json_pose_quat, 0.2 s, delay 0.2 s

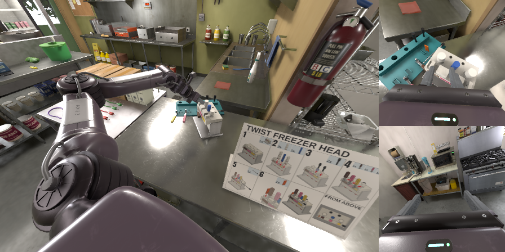R 110 -655 452, 49 -83 -26, -87 -43 -24, 110. L 650 422 197, 69 -19 -70, -20 -98 6, 37. Base. Head 40 44. Camera 117 54 611, 55 47 -69, 65 -76 0
{"right": {"position": [0.110, -0.655, 0.452], "rotation": [0.235, 0.635, -0.477, 0.561], "gripper": 0.110}, "left": {"position": [0.650, 0.422, 0.197], "rotation": [0.068, 0.918, -0.081, 0.383], "gripper": 0.037}, "base": [0.000, 0.000, 0.000], "head": [0.702, 0.765]}

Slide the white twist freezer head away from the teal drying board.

{"left": {"position": [0.635, 0.409, 0.199], "rotation": [0.069, 0.934, -0.196, 0.292]}, "head": [0.700, 0.765]}
